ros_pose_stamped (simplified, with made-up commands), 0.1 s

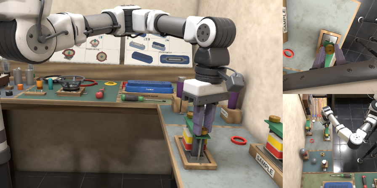R 628 -142 100, 0 0 -100, -98 -21 0, 24. Base. Camera 316 -563 329, 32 90 -29, 94 -32 5
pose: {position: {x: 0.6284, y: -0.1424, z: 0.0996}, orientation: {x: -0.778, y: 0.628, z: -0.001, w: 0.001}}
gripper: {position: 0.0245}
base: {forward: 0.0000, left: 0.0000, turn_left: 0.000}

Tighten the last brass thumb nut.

pose: {position: {x: 0.6286, y: -0.1433, z: 0.0996}, orientation: {x: -0.590, y: 0.808, z: -0.002, w: -0.001}}
gripper: {position: 0.0002}
base: {forward: 0.0001, left: 0.0000, turn_left: 0.000}
